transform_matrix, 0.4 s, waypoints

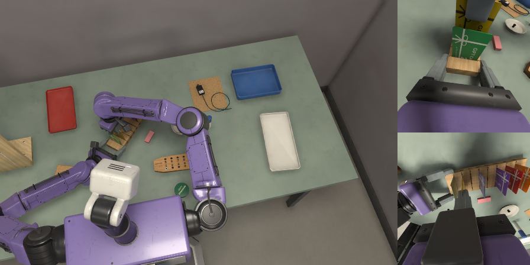R 521 32 111, 0 0 -100, 77 -64 0, 0. L 492 57 24, 67 -55 -50, -64 -77 0, 70. Base. Camera -140 -144 1438, 40 -10 -91, -20 -98 2
right matrix: 0.636 0.772 0.002 0.521 0.772 -0.636 -0.002 0.032 0.000 0.002 -1.000 0.111; gripper: 0.000
left matrix: 0.390 -0.635 0.667 0.492 -0.320 -0.772 -0.549 0.057 0.863 0.001 -0.504 0.024; gripper: 0.070
base: 0.000 0.000 0.000

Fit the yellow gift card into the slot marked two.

right matrix: 0.636 0.772 0.003 0.521 0.772 -0.636 0.000 0.032 0.001 0.002 -1.000 0.102
left matrix: 0.388 -0.636 0.667 0.492 -0.318 -0.772 -0.551 0.057 0.865 0.002 -0.501 0.024; gripper: 0.058
